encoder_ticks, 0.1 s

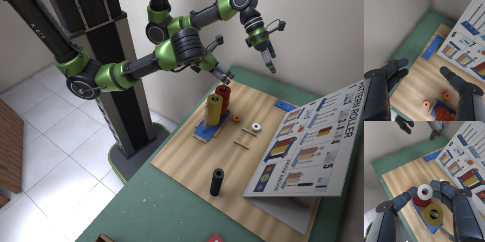R joints -41 7 111 46 -97 55, 402 203 215, 37 60 -71, 92 -33 20, 26, tips 0 -22 146, 12 20 146, -12 22 147. L joints 29 -11 132 33 -81 95, 469 384 211, 44 37 -82, 64 -77 0, 63, tips 0 41 145, 12 -40 146, -12 -40 146. Torso joints 737. Base. Camera 737 -282 687, -48 40 -78, 67 74 -4
1581,2125,3311,2572,942,2678,26,0,-22,146,12,20,146,-12,22,147,2375,1920,3546,2429,1132,3126,63,0,41,145,12,-40,146,-12,-40,146,737,0,0,2048

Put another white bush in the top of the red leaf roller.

1581,2118,3301,2570,954,2665,23,0,-20,145,12,20,146,-12,20,146,2375,1920,3546,2429,1132,3126,63,0,41,145,12,-40,146,-12,-41,146,737,0,0,2048
